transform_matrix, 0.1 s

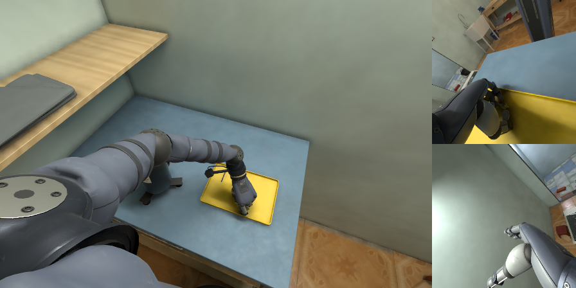R 427 -343 1634, 94 33 -6, 31 -93 -20, 96, tips 15 -12 123, 21 106 124, 4 106 125, -13 107 122, -28 104 102. L 456 138 820, 1 0 -100, 57 82 0, 11, tips 18 -28 106, 18 -65 107, 7 -43 74, -10 -40 66, -21 -39 60. Base. Head 31 50. Camera 116 39 1599, 55 33 -76, 51 -86 0
right matrix: 0.120 0.311 0.943 0.427 -0.175 -0.928 0.329 -0.343 0.977 -0.205 -0.057 1.634; gripper: 0.096; thumb: 0.015 -0.012 0.123; index: 0.021 0.106 0.124; middle: 0.004 0.106 0.125; ring: -0.013 0.107 0.122; little: -0.028 0.104 0.102
left matrix: -0.819 0.574 0.005 0.456 0.574 0.819 -0.001 0.138 -0.005 0.002 -1.000 0.820; gripper: 0.011; thumb: 0.018 -0.028 0.106; index: 0.018 -0.065 0.107; middle: 0.007 -0.043 0.074; ring: -0.010 -0.040 0.066; little: -0.021 -0.039 0.060
base: 0.000 0.000 0.000
head: 0.539 0.869

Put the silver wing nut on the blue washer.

right matrix: 0.120 0.311 0.943 0.428 -0.175 -0.928 0.329 -0.343 0.977 -0.205 -0.057 1.634
left matrix: -0.819 0.574 0.006 0.457 0.574 0.819 0.001 0.139 -0.004 0.004 -1.000 0.818; thumb: 0.017 -0.028 0.106; index: 0.017 -0.066 0.108; middle: 0.006 -0.043 0.074; ring: -0.010 -0.041 0.066; little: -0.021 -0.040 0.059
head: 0.537 0.869
